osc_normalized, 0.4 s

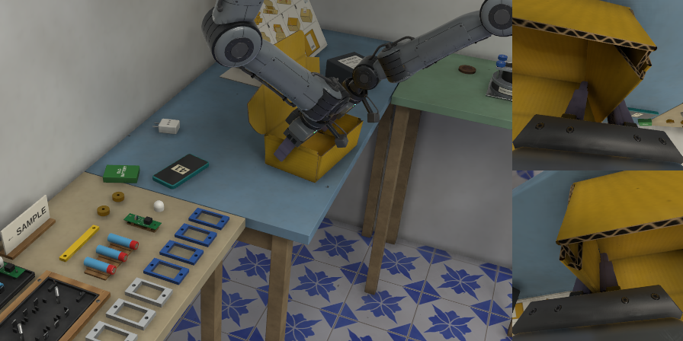R 319 -158 34, 47 17 -87, -35 94 0, 13. L 245 39 49, 46 20 -87, -35 94 2, 34. Base. Camera -846 955 913, 67 -51 -54, -58 -81 4

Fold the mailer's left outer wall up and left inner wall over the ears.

[-0.003, 0.004, 0.000, 0.000, 0.000, 0.000, 0.82, -0.015, 0.047, -0.065, -0.001, 0.000, 0.003, 0.50, 0.000, 0.000, 0.000]
